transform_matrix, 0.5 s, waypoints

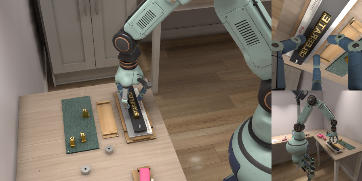R 410 -150 83, -2 0 -100, 95 32 -2, 51, tips 0 -34 147, 28 16 147, -29 16 147. Base. Camera 320 775 922, 6 -76 -65, -100 -7 0
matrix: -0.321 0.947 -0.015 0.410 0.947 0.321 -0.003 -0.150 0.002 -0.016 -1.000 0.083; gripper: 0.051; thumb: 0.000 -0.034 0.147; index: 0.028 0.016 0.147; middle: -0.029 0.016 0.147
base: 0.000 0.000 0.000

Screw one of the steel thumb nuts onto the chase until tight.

matrix: -0.874 0.487 -0.002 0.435 0.487 0.874 -0.002 -0.074 0.001 -0.002 -1.000 0.112; gripper: 0.037; thumb: 0.000 -0.029 0.147; index: 0.025 0.014 0.147; middle: -0.025 0.014 0.147
